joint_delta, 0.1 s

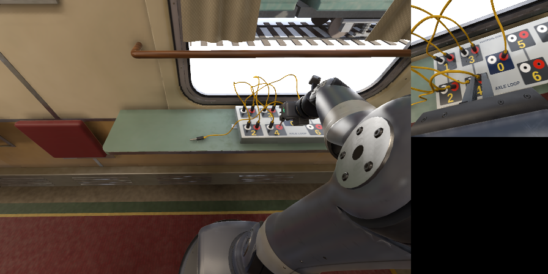R joints 27 6 103 23 42 -41, 470 -140 100, 57 1 -82, 1 -100 0, 12. Torso joints 299. Base. Head 0 50. Camera 18 153 521, 65 0 -76, 0 -100 0

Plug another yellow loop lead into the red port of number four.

R500508511510483493488
